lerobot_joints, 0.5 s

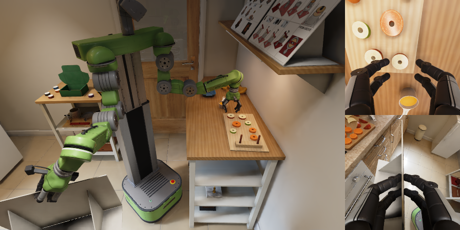R joints 37 12 81 24 75 145 -92, 362 -624 1123, -44 -53 -72, -87 45 20, 0, tips 19 -6 145, 18 8 145, -18 8 145, -18 -5 145. L joints 45 -6 74 41 54 -141 50, 398 519 936, -1 0 -100, -76 -65 0, 56, tips 19 36 146, 18 -36 146, -18 -36 146, -18 36 146. Torso joints 733. Base. Camera 947 -553 1662, -62 56 -55, 70 72 -5
{"right_j1.pos": 36.9, "right_j2.pos": 12.0, "right_j3.pos": 81.3, "right_j4.pos": 23.8, "right_j5.pos": 75.0, "right_j6.pos": 144.6, "right_j7.pos": -91.7, "right_grip.pos": 0, "right_thumb_x.pos": 18.9, "right_thumb_y.pos": -5.6, "right_thumb_z.pos": 145.4, "right_index_x.pos": 18.4, "right_index_y.pos": 7.5, "right_index_z.pos": 145.4, "right_middle_x.pos": -18.4, "right_middle_y.pos": 7.7, "right_middle_z.pos": 145.4, "right_ring_x.pos": -18.4, "right_ring_y.pos": -5.5, "right_ring_z.pos": 145.5, "left_j1.pos": 45.3, "left_j2.pos": -6.1, "left_j3.pos": 74.0, "left_j4.pos": 41.2, "left_j5.pos": 54.1, "left_j6.pos": -140.7, "left_j7.pos": 49.7, "left_grip.pos": 44, "left_thumb_x.pos": 18.7, "left_thumb_y.pos": 35.8, "left_thumb_z.pos": 146.3, "left_index_x.pos": 18.4, "left_index_y.pos": -36.3, "left_index_z.pos": 146.2, "left_middle_x.pos": -18.4, "left_middle_y.pos": -36.4, "left_middle_z.pos": 146.3, "left_ring_x.pos": -18.4, "left_ring_y.pos": 36.4, "left_ring_z.pos": 146.3, "t1.pos": 733.0, "forward.pos": 0.0, "left.pos": 0.0, "turn_left.pos": 0.0}

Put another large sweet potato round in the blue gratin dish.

{"right_j1.pos": 36.9, "right_j2.pos": 12.3, "right_j3.pos": 82.8, "right_j4.pos": 22.1, "right_j5.pos": 74.9, "right_j6.pos": 144.7, "right_j7.pos": -91.8, "right_grip.pos": 0, "right_thumb_x.pos": 19.3, "right_thumb_y.pos": 7.1, "right_thumb_z.pos": 138.7, "right_index_x.pos": 17.4, "right_index_y.pos": -15.6, "right_index_z.pos": 131.4, "right_middle_x.pos": -19.4, "right_middle_y.pos": -16.0, "right_middle_z.pos": 130.8, "right_ring_x.pos": -19.4, "right_ring_y.pos": 11.7, "right_ring_z.pos": 136.7, "left_j1.pos": 33.6, "left_j2.pos": 2.7, "left_j3.pos": 67.2, "left_j4.pos": 36.0, "left_j5.pos": 50.0, "left_j6.pos": -134.2, "left_j7.pos": 56.4, "left_grip.pos": 44, "left_thumb_x.pos": 18.7, "left_thumb_y.pos": 36.0, "left_thumb_z.pos": 146.3, "left_index_x.pos": 18.4, "left_index_y.pos": -36.0, "left_index_z.pos": 146.2, "left_middle_x.pos": -18.4, "left_middle_y.pos": -36.5, "left_middle_z.pos": 146.3, "left_ring_x.pos": -18.4, "left_ring_y.pos": 36.9, "left_ring_z.pos": 146.4, "t1.pos": 728.5, "forward.pos": 0.0, "left.pos": 0.0, "turn_left.pos": 0.0}
